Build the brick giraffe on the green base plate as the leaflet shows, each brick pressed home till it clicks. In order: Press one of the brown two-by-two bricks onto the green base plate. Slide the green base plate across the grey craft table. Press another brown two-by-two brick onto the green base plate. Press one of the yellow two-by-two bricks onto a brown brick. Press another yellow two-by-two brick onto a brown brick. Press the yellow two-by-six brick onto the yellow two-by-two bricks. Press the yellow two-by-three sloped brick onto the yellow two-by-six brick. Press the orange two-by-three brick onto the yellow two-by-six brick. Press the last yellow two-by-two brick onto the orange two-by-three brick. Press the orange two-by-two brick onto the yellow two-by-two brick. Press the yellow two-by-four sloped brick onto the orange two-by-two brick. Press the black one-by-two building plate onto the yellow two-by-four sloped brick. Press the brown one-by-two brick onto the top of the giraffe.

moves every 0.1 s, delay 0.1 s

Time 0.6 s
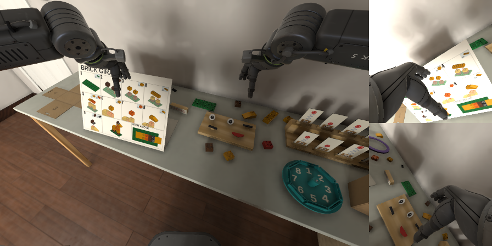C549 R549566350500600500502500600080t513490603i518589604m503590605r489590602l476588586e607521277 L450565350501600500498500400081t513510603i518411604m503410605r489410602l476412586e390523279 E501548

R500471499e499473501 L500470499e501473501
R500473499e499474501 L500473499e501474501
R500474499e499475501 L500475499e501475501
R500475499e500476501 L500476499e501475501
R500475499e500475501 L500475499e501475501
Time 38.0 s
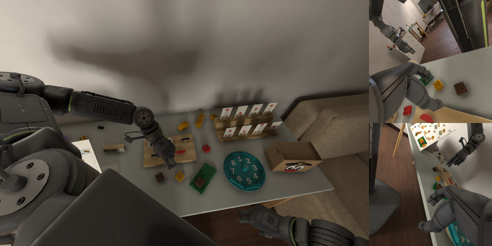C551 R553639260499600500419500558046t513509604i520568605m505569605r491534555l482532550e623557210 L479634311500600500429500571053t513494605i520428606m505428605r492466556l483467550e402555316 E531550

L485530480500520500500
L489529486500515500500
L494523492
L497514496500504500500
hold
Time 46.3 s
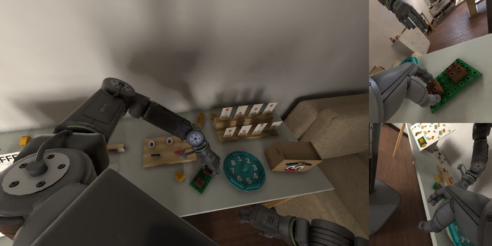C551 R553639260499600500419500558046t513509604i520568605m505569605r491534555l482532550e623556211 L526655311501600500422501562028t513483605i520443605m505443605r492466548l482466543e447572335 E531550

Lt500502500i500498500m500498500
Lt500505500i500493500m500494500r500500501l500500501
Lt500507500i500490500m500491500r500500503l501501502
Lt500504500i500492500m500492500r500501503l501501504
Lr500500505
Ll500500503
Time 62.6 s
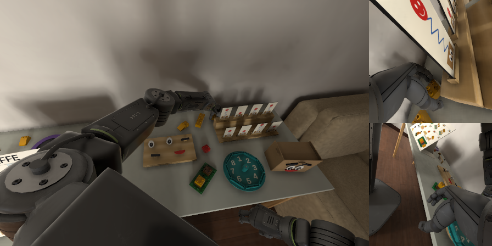C551 R552639260499600500419500558046t513509604i520568605m505569605r491534555l482532550e623556210 L542656393500600500435500424054t513494605i520428605m505428605r492466555l482467550e477578330 E531550

L499499498
hold
hold
hold
Lt500495500i500505500m500505500
hold
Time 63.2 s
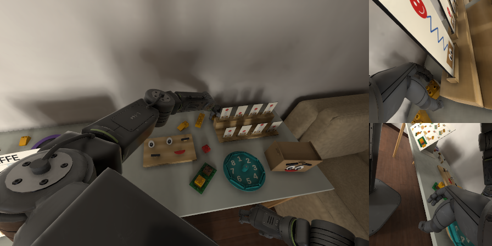C551 R552639260499600500419500558046t513509604i520568605m505569605r491534555l482532550e623556210 L542656393500600500434500424054t513494605i520428605m505428605r492466555l482467550e477579330 E531550

Li500505500m500505500
Lt500496500i500505500m500505500
Lt500496500i500505500m500505500
Lt500496500i500505500m500505500
Lt500496500i500505500m500505500
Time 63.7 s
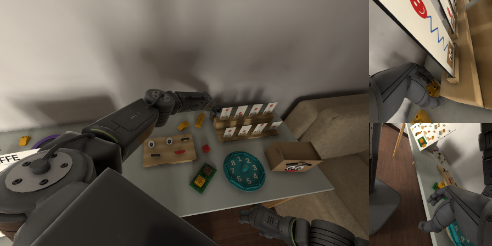C551 R552639260499600500419500558046t513509604i520568605m505569605r491534555l482532550e623556210 L542656393500600500434500424040t513488605i520435605m505435605r492466555l482467550e477579330 E531550

Lt500496500i500505500m500505500
Lt499496500i500505500m500505500
Lt499495500i500505500m500505500
Lt500500499i500501500m500505500
Lt500498500i500502500m500501500
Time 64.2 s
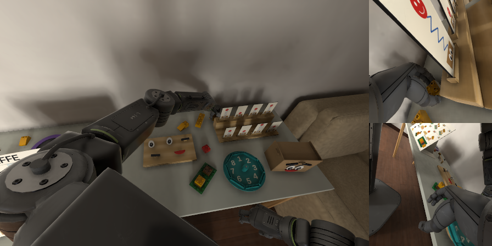C551 R552639260499600500419500558046t513509604i520568605m505569605r491534555l482532550e623556210 L542656393500600500434500424030t512484605i520441606m505442605r492466555l482467550e477579330 E531550

Lt501489498i499506498m500504498l500500499
Lt502479495i499510497m500507497r500500498l500500498
Lt503473492i498513496m500511495l501500498
Lr500500498l501500498
Lr500500498l501499498
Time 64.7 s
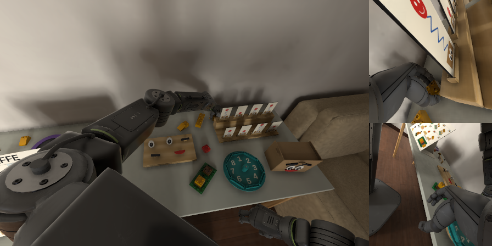C551 R552639260499600500419500558046t513509604i520568605m505569605r491534555l482532550e623556210 L542656393500600500434500424027t512482604i520443605m506444605r492466554l482467548e477579330 E531550

Lm499511496r500500498
Lr500500498l500500498
hold
Lr500500498l500500498
hold
L499496499
L499485499r500499498l500499499
L498470498e485477512
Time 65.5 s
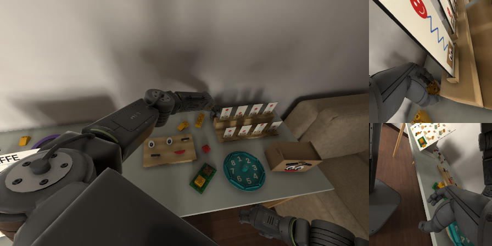C551 R552639260499600500419500558046t513509604i520568605m505569605r491534555l482532550e623556210 L542656393500600500434500424026t512482604i520443605m505444605r492466550l482466544e477578330 E531550

L494454495500502500500e474464518
L489444489500506500500
L480447480500512500500r499499499l500499499
L471458471499517500500
L465475465499521500500
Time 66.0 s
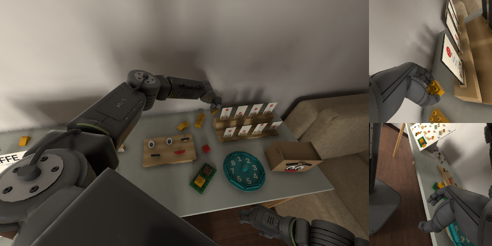C551 R552639260499600500419500558046t513509604i520568605m505569605r491534555l482532550e623556210 L540639390500600501430501428026t512482604i520443605m505444605r492465548l482465543e465565337 E531550

L463489462499523500500
L463499461499525500500
L465503461499525500500e458495494
L467504460499525500500e461497492
L471504460499524500500
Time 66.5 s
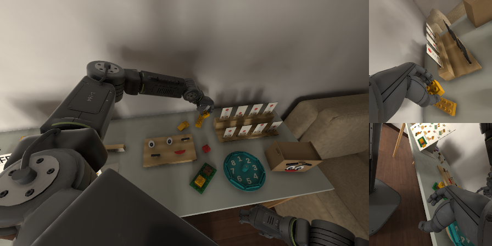C551 R552639260499600500419500558046t513509604i520568605m505569605r491534555l482532550e623556210 L525634376500600501411501454026t512482604i520443605m505444605r491464547l482465543e442559337 E531550

L475505459499524500500
L479505458499525500500
L483505457500525500500
L488505456500525500500
L493505455500524500500
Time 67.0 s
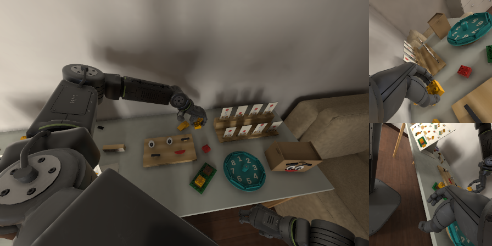C551 R553639260499600500419500558046t513509604i520568605m505569605r491534555l482532550e623556210 L515636359500600500401500488026t512482604i520443605m505444605r491464547l482465543e429560333 E531550

L498505454499524500500
L503504454499524500500e504504501
L507504453499525500500
L512504452500525500500
L515504451500524500500
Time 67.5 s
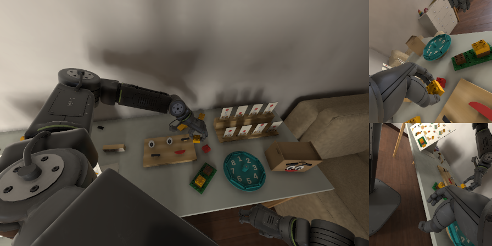C551 R553639260499600500419500558046t513509604i520568605m505569605r491534555l482532550e623556210 L514638340500600500403500523026t512482604i520443605m505444605r491464547l482465543e427562332 E531550

L518504451500524500500
L518505451500524500500
L518506451499524500500e530509507
L517509455499522500500e531510506
L513516466499516500500e527511504
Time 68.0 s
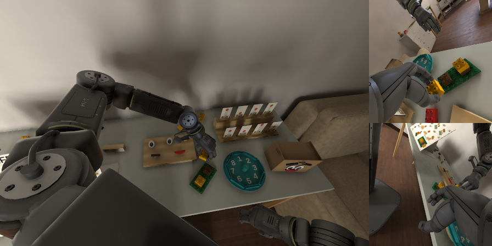C551 R552639260499600500419500558046t513509604i520568605m505569605r491534555l482532550e623556210 L522640320500600501417500556026t512482604i520443605m505444605r491464547l482465543e436565334 E531550

L507522479500510500500
L503518491
L500510497
hold
hold
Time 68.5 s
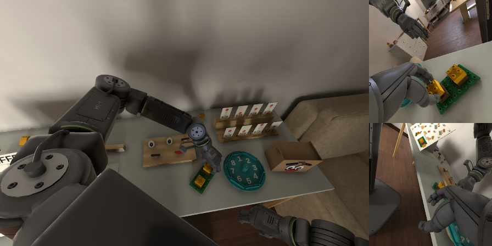C551 R552639260499600500419500558046t513509604i520568605m505569605r491534555l482532550e623556210 L525647311500600500427500568026t512482604i520443605m505444605r491464547l482465543e444570335 E531550

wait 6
L500500500
Lt502476493i499512497
hold
hold
L500502500
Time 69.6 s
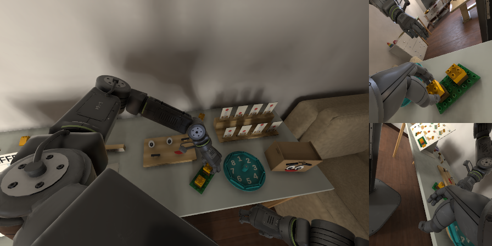C551 R552639260499600500419500558046t513509604i520568605m505569605r491534555l482532550e623556210 L525647311500600500426500568026t512482604i520443605m506444605r491464547l482465543e444570335 E531550

L500504500499499500500
L500504500
hold
L500501499
L500502499
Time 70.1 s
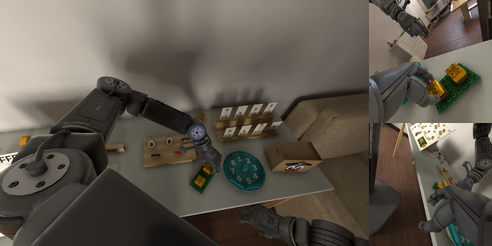C551 R552639260499600500419500558046t513509604i520568605m505569605r491534555l482532550e623556210 L525648311500600499426501567026t512482604i521443605m506444605r491464547l482465543e444571335 E531550

L500502499
L500502499
hold
L499501499
hold
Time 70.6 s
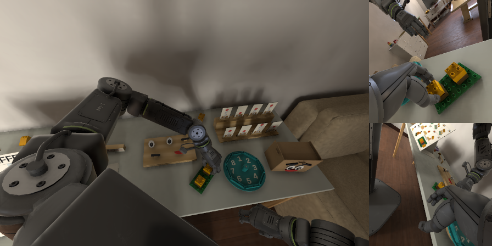C551 R552639260499600500419500558046t513509604i520568605m505569605r491534555l482532550e623556210 L526649311500600499426501567026t512482604i521443605m506444605r491464547l482465543e445571335 E531550

hold
L499502500
L499504500
L499506499
L499507499
L499508500
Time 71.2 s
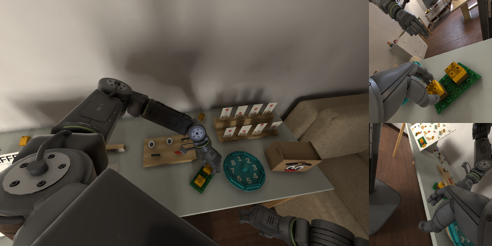C551 R553639260499600500419500558046t513509604i520568605m505569605r491534555l482532550e623556211 L526650311500600499426501567026t512482604i521443605m506444605r491464547l482465543e445572335 E531550

L499507500
L499507499
hold
hold
Lt504475493
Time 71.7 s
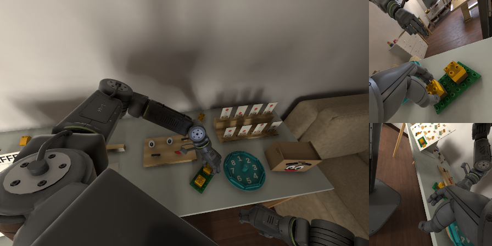C551 R553640260499600500419500558046t513509604i520568605m505569605r491534555l482532550e623556211 L526651312500600499426501567026t512482604i520443605m506444605r491464547l482465543e445572335 E531550

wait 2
L499502499t501487497i499506498m499506498
L499499499t499500500i500501500m500501500
Lt500501500i500499500m500499500
L499499500t500501500i500498500m500498500
Lt500501500i500498500m500498500
Lt500502500i500497500m500497500
Lt500507500i500491500m500491500r500500501l500502502
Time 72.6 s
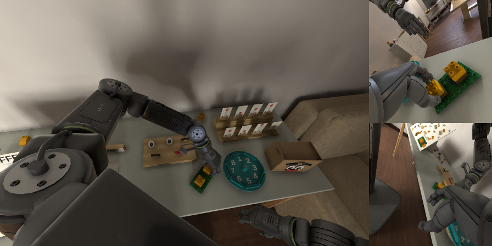C551 R552639260499600500419500558046t513509604i520568605m505569605r491534555l482532550e623556210 L526651311500600499426501567031t512485604i521441605m505442605r491464547l482465543e445572335 E531550

Lt500506500m500491500r500502505l500501502
Lt500504500m500493500r500501504l501502505
Ll500500503
Li499499500r500500502l500500502
Lt501499500l500500501
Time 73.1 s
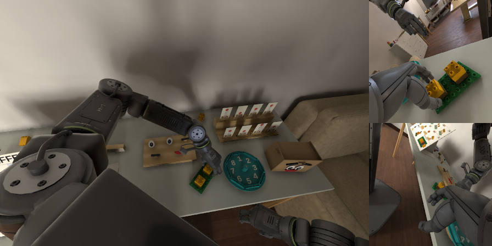C551 R552639260499600500419500558046t513509604i520568605m505569605r491534555l482532550e623556210 L526651311500600499426501567046t512491604i521432605m505432605r491465552l482466547e445572335 E531550

L499493499t501503500i500496500m500495500r500500502l500500501
L499481499i500496500l500500501
L499469507501499499500r500500502l500500501
L498462519502497499500t500502500e488478503
L497467534504495499500l501500501e487479502
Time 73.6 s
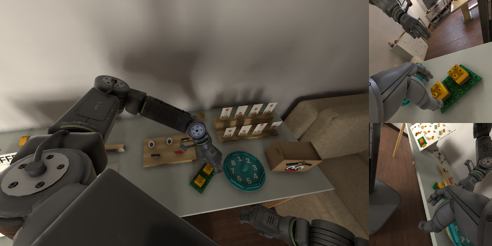C551 R552639260499600500419500558046t513509604i520568605m505569605r491534555l482532550e623556210 L525644312501600500426501567053t513493604i520428605m505427605r491466554l481466548e443570335 E531550

L496481548505493498500r500500501e488487500
L496495557505491498500e491495499
L495504561506491497500
L495507562506490497500l500501501
L495508562507490497500
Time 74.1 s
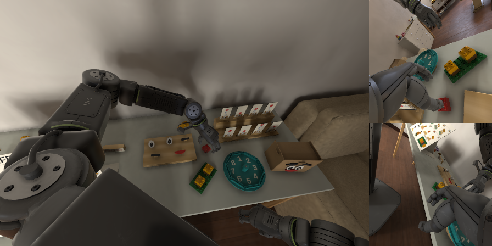C551 R552639260499600500419500558046t513509604i520568605m505569605r491534555l482532550e623556210 L524639334504600507419499558054t513494605i520428605m505427605r491466555l482466549e439565335 E531550

L495508562506490497500
L495508562507491497500
L496508563507491496500e511509500
L496508563507490496500
L496508562506490496500
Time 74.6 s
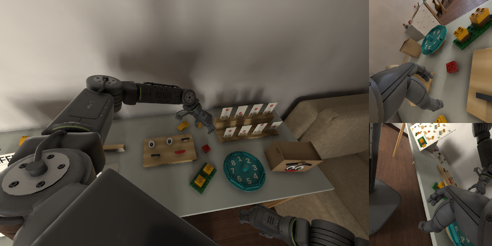C551 R552639260499600500419500558046t513509604i520568605m505569605r491534555l482532550e623556210 L523642361507599516411499546054t513494605i520428605m505427605r491466555l482467550e440569335 E531550

L496508561506490496500
L497511551506492496500
L497516535
L498516519503497499500
L499511508
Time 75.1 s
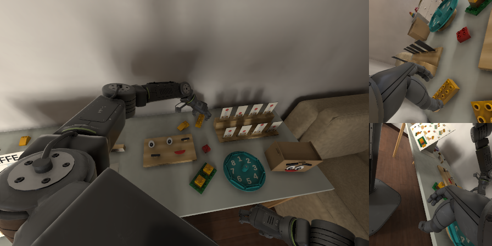C551 R552639260499600500419500558046t513509604i520568605m505569605r491534555l482532550e623556210 L521647383510597523407501536054t513494605i520428605m505427605r491466555l482467550e449575334 E531550

hold
hold
hold
hold
L501507501500499500500t500495500i500505500m500505500
L501515503
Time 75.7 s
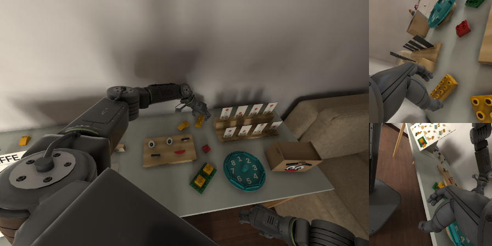C551 R552639260499600500419500558046t513509604i520568605m505569605r491534555l482532550e623556210 L521649385509597524406500535054t513494605i520428605m505427605r491466555l482467550e451577334 E531550

L502521504t500495500i500505500m500505500
L501520504500499500500t500496500i500505500m500505500
L501514502t500496500i500505500m500505500
Lt500496500i500505500m500505500
Lt500496500i500505500m500505500
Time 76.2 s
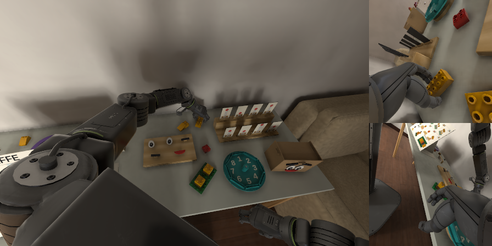C551 R552639260499600500419500558046t513509604i520568605m505569605r491534555l482532550e623556210 L522657386509597524406500534039t513487605i520436605m505436605r491466555l482467550e458582332 E531550

L499499499t500496500i500505500m500504500
Lt500496500i500505500m500504500
Lt500496500i500505500m500504500
Lt499500500i500501500m500504500
Lt500499500i500501500m500500501
Lt501489498i499505499m500503499r500500499l501500499
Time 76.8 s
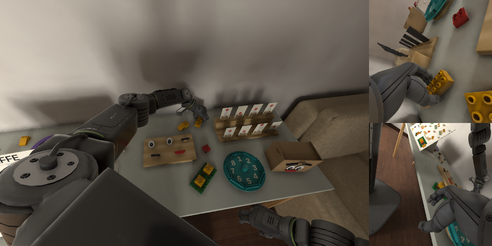C551 R552639260499600500419500558046t513509604i520568605m505569605r491534555l482532550e623556210 L522657386509597524406500533030t513484605i520442606m505442605r491466555l482467550e458582332 E531550

Lt502479495i499510497m500507497r500500497l501500498
Lt502474492i499513496m499511495
Lt502476493l501500498
Lt502475492i498514496m499511496r500500498l501500498
Lr500500498
Lr500500498l500500498
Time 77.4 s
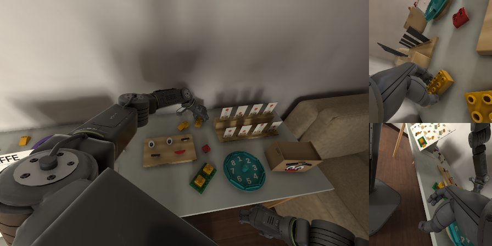C551 R552639260499600500419500558046t513509604i520568605m505569605r491534555l482532550e623556210 L522657386509597524406500533026t513481604i520443605m505442605r491466552l483467547e458582332 E531550

hold
L499492498r500500498l500500498
L499480496e486485506
L499472484501502500500
L498473464500504500500r500499498l500499499
L498479445499506500500
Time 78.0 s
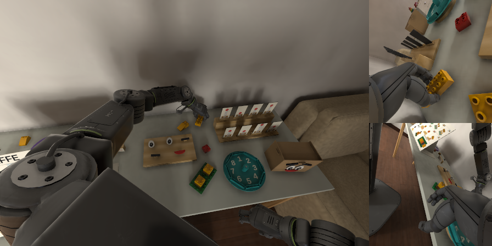C551 R552639260499600500419500558046t513509604i520568605m505569605r491534555l482532550e623556210 L522652385509597525406500534026t513481604i520443605m505442605r492466549l482467545e454578333 E531550

L497484434499507500500
L498487431499507500500e467480499
L498489430499507500500e472480498
L498489430498507500500e478482498
L498489430498507500500e483486498
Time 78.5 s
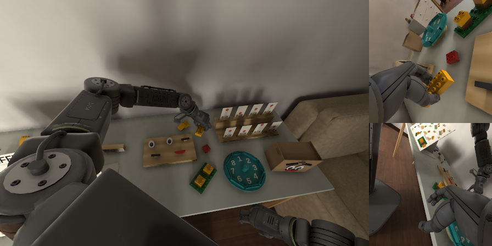C551 R552639260499600500419500558046t513509604i520568605m505569605r491534555l482532550e623556210 L522645360510597524409499542026t513481604i520443605m505442605r492465548l482466544e437569334 E531550

L498489431499507500500e488486499
L499489431499508500500
L499489431499508500500
L499489430499508500500
L498490431499507500500
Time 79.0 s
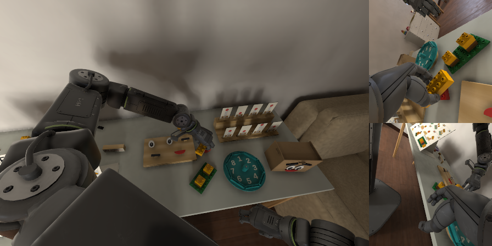C551 R552639260499600500419500558046t513509604i520568605m505569605r491534555l482532550e623556210 L521641332513597522414500551026t513481604i520443605m505442605r492465548l482466544e431563333 E531550

L498492432499507499500
L499499443499506499500
L500511462
L500516480
L499513492500501500500
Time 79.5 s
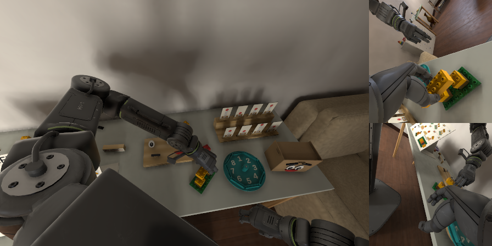C551 R553639260499600500419500558046t513509604i520568605m505569605r491534555l482532550e623556211 L521639307515597520419501559026t513481604i520443605m505442605r492465548l482466544e431568332 E531550

hold
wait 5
Lr500499499l501501502
hold
Ll501501502
hold
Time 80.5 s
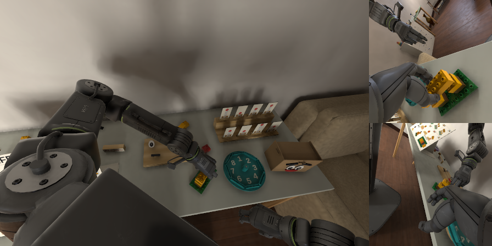C551 R553639260499600500419500558046t513509604i520568605m505569605r491534555l482532550e623556211 L520643305515597520420501560026t513481604i520443605m505442605r492464548l483467545e431571332 E531550

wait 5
L500503500499500501500
L500505501
L500505501499501501500
L499503500
L499502499
L499502499
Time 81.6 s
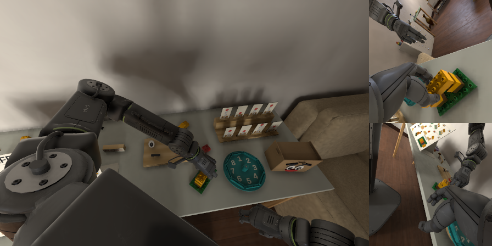C551 R552639260499600500419500558046t513509604i520568605m505569605r491534555l482532550e623556210 L521644305515597518420501560026t513481604i520443605m505442605r492464547l483468546e432571332 E531550

L499502499
L499502499
hold
hold
L500503499t501489498i500504499m500502499r500502508l500500504
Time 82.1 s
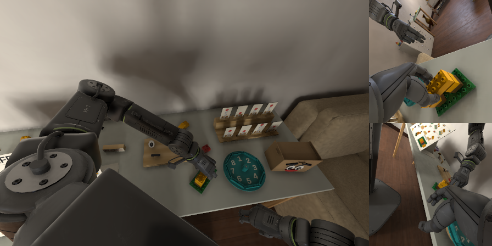C551 R553639260499600500419500558046t513509604i520568605m505569605r491534555l482532550e623556211 L520645305515597518420501560026t512481604i520443605m505442605r492464547l483468546e432571332 E531550

L500504499t502476493i499511497m500509497r500502506l500499503
L500506499t504462484i498518493m500516493r500500503l500499500
L500507499t506458480i497521492m500519492r500500498
L500508500t506458480
L499509500i498520493r500500498l500500498
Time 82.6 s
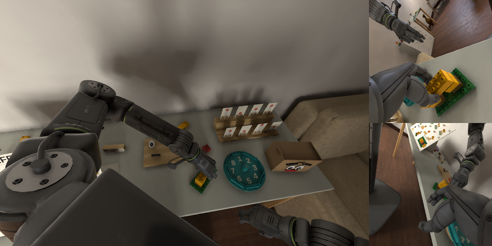C551 R553639260500600500419500558046t513509604i520568605m505569605r491534555l482532550e623556211 L521646305515597519420501560025t512481604i519444605m506443604r492466552l482467547e433572332 E531550

L499511500r500500498
L499511499r500500498l500500498
L499511499
L499512499r500499498l500499498
L499512500
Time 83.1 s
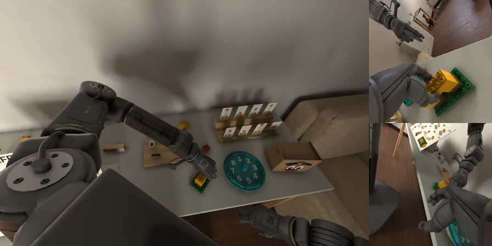C551 R553640260500600500419500558046t513509604i520568605m505569605r491534555l482532550e623556211 L521647305515597519420501560025t512481604i520444605m506443604r492466549l482467545e433572332 E531550

hold
hold
Lm498517493r499499499l500499499
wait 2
L499503500t503477493i499510497m499509497
L499500500t501500500i500501500m501500500r501501501l500501501
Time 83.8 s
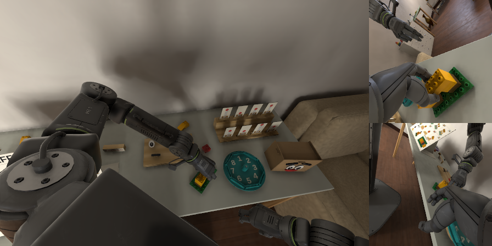C551 R553639260499600500419500558046t513509604i520568605m505569605r491534555l482532550e623556211 L521648305515597518420501560025t511481605i520444605m506444603r491464547l481465543e433573332 E531550

L499499500t500501500i500499500m501499500
Lt500501500i500499500m500499500
Lt500501500i500498500m500499500
Lt500502500i500498500m500498500
Lt501508500i500491500m500491501r500500502l501500501
L500500499i500490500m499488501r499499504l501500503
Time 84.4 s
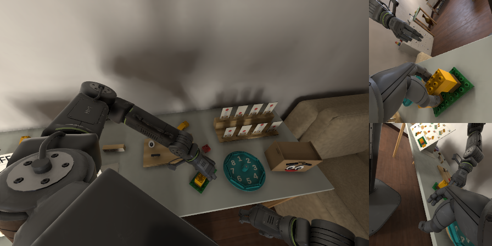C551 R553639260499600500419500558046t513509604i520568605m505569605r491534555l482532550e623556211 L520648305514597518420500560031t511484605i520441605m507441604r492465548l481466543e433573332 E531550

Lt501505500i500493500m499492501r499501505l500501502
Lt501501500m499498500r500501502l501502503
Lr500500502l500501504
Lr500500502
L499493499t500499500
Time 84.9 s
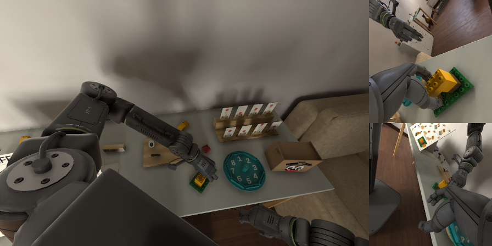C551 R552639260499600500419500558046t513509604i520568605m505569605r491534555l482532550e623556210 L520648305514597518420500560047t512491605i520432605m506431605r492466552l482468547e433573332 E531550

L499480499r500500502
L496467506499499500500e492477503
L491457517497497501500r500500501e485464503
L483460531495495503500e478462499
L477470544493493504500
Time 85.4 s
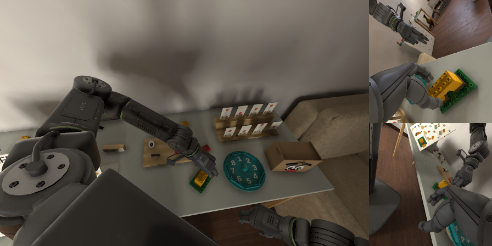C551 R552639260499600500419500558046t513509604i520568605m505569605r491534555l482532550e623556211 L519639307514597517420501559046t512490605i520432605m506432605r492466555l482467550e430566332 E531550

L473482553492492505500
L471488558492492505500
L470491559492492505500
L470492558492491505500
L473493552493492505500
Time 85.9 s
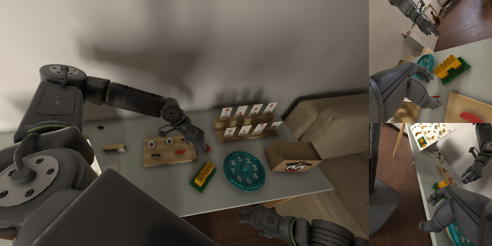C551 R553639260499600500419500558046t513509604i520568605m505569605r491534555l482532550e623556210 L508630329506599508414501550046t512490605i520432605m506432605r492466555l482467550e420558329 E531550

L478494543494493504500
L485496529496496503500
L492498515
hold
hold
